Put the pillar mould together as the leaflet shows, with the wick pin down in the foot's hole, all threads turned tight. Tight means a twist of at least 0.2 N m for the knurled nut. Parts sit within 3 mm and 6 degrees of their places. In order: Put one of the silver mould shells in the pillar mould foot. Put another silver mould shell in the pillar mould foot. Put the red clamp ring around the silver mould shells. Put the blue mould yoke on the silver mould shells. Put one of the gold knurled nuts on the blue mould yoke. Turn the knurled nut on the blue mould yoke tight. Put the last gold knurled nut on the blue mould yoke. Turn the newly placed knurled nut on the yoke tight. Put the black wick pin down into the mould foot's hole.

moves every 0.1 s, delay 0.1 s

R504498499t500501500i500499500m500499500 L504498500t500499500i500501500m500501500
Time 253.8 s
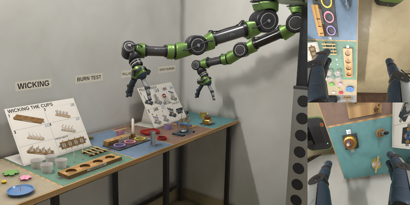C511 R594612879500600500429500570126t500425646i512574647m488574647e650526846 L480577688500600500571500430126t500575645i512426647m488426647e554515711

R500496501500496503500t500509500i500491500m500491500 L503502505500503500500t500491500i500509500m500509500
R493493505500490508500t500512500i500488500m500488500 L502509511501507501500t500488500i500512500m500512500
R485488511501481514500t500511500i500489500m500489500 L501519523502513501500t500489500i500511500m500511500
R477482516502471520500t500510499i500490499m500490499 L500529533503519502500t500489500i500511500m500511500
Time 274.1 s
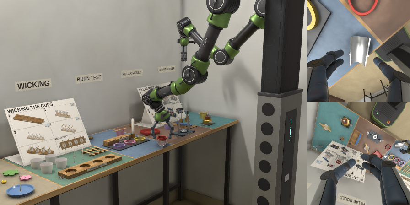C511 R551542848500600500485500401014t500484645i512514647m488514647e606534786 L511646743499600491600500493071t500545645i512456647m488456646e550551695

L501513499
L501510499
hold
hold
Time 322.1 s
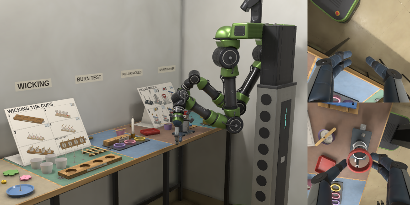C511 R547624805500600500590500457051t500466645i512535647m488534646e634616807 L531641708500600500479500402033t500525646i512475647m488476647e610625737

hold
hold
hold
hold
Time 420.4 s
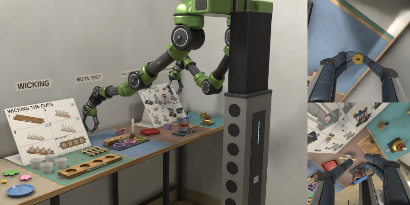C511 R537598858500600500596500530027t500477646i512522646m488522647e591580793 L403642776499600500403499526017t500517645i512482647m488484646e482560716

R500470499e499470502 L502469498e498468502
R500470499e499470501 L502469498e498467502
R500470499e499469501 L502469498e497466502
R501469499e499469501 L502469498e497465503
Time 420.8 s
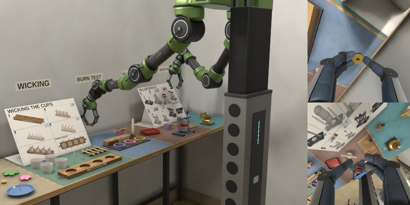C511 R537589858500600500596500530027t500477646i512522646m488522647e590571793 L403632776500600500403500526017t500517645i512482647m488484646e482552715

R501470499e499469501 L502469498e497464503
R501470499e499469501 L501469498e496464503
R501471499e499470501 L501469498e497464503
R501470499e499470501 L501468498e497465503
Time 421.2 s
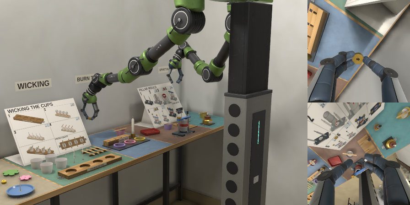C511 R537579858500600500596500530027t500477646i512522646m488522647e591561793 L403623776499600500403499526017t500517645i512482647m488484646e482542716

R501470498e499469501 L502468498e497466503
R501469498e499469501 L502468498e497465503
R501469498e498469502 L502468498e497465503
R500469499e498469502 L502469498e497465503
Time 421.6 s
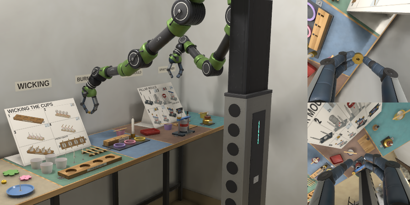C511 R537570858500600500596500530027t500477646i512522646m488522647e591552793 L403613776500600500403500526017t500517645i512482647m488484646e482532716

R500472499e499470501 L502472498e496463504
R500477499e499472500 L502477498e494460506
R501485499e500480500 L502483498e494468506
Le495480504
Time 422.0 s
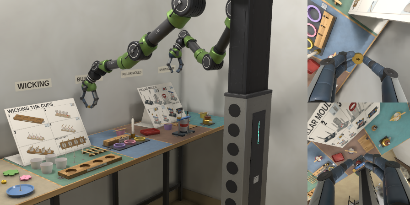C511 R537561858500600500596500530027t500477646i512522646m488522647e591542793 L403605776500600500403500526017t500517645i512482647m488484646e481522716

hold
hold
hold
hold
B500498500
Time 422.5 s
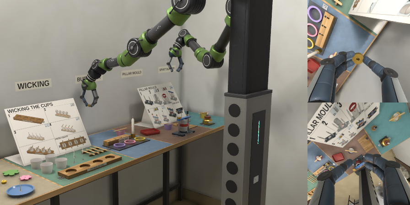C511 R537561858500600500596500530027t500477646i512522646m488522647e591540792 L403604776500600500403500526017t500517645i512482647m488484646e481518716

B502490500
B504476500
B505462500
B506452500
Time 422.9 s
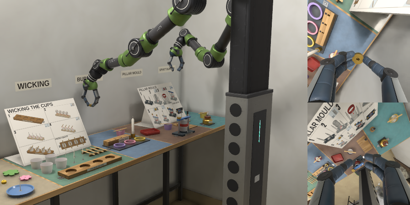C511 R540560861500600501595499530027t500477646i512522646m488522647e594540796 L406604780500600501403500525017t500517645i512482647m488484646e484518720

L507496504 B508448500
B508449500
Lt500489496i500511495 B506457500
B504469500
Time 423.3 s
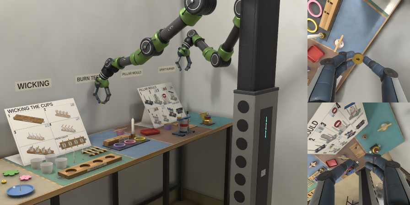C511 R556561882500600500596501529027t500477646i512522646m488522647e606540813 L421604800499600500403499526017t500517645i512482647m488484646e497518737

B502485500
hold
hold
R499498497
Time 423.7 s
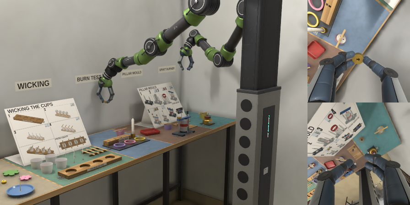C511 R558560885500600500596500530027t500477646i512522646m488522647e611540819 L424604803499600500403499526017t500517645i512483646m488484646e502519743

hold
hold
hold
hold
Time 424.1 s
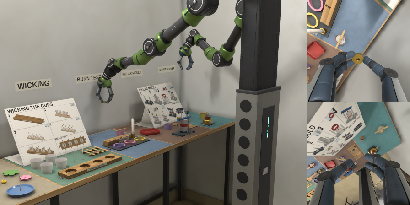C511 R558560885500600500596500530027t500477646i512522646m488522647e611540819 L423604803500600500403500526017t500517645i512483646m488484646e501518743

hold
hold
hold
hold
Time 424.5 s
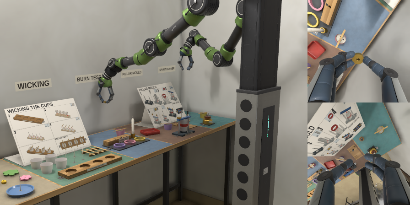C511 R558560885500600500596500530027t500477646i512522646m488522647e612540820 L424604803499600500403499526017t500517645i512483646m488484646e502519744

hold
hold
R504504501502495501500 L513499500500495500500
R506508502505490503500 L525500500500488500500
